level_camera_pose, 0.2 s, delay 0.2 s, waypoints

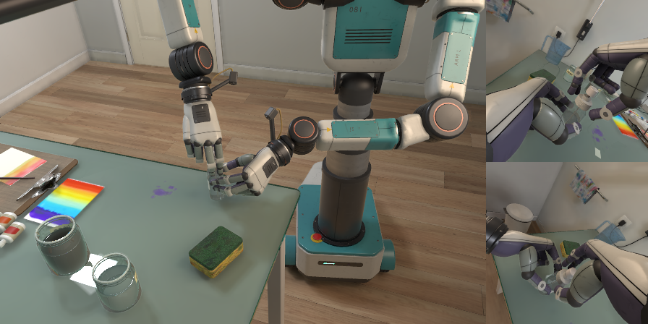R -92 534 712, 0 100 0, 19 0 -98, 39, tips 15 20 122, 24 74 123, 6 74 123, -9 31 78, -19 32 70. L -87 580 708, -94 34 10, 11 0 99, 29, tips 19 -21 123, 23 -64 123, 6 -64 122, -8 -29 64, -17 -31 57. Camera 637, -3 60 80, 100 5 0
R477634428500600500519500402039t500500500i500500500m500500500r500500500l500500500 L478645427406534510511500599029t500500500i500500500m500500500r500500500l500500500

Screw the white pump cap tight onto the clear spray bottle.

R477634428500600500517500402025t500507500i500491500m500493500l501500500 L478645427407535510511500599014t499460483i497519494m499519491r500500498l502501502
